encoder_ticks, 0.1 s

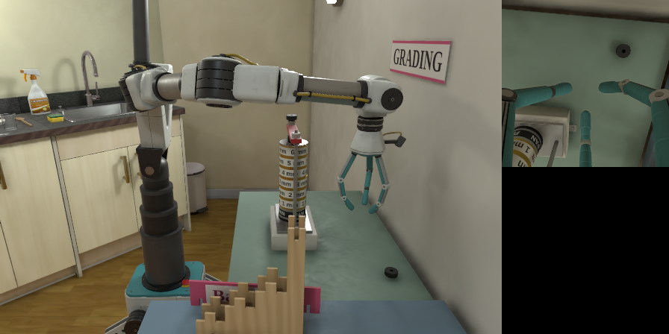R joints 108 53 -115 60 -76 83 -58, 647 -432 156, 0 0 -100, -46 -89 0, 43, tips 0 -28 199, 24 14 200, -24 14 199. Torso joints 302. Base. Camera 355 -1303 569, 0 95 -33, 100 -1 -2
3282,2648,742,2730,1184,2992,1388,43,0,-28,199,24,14,200,-24,14,199,302,0,0,2048

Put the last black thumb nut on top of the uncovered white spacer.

3239,2631,747,2662,1192,2965,1202,43,0,-28,200,25,14,199,-24,14,200,302,0,0,2048
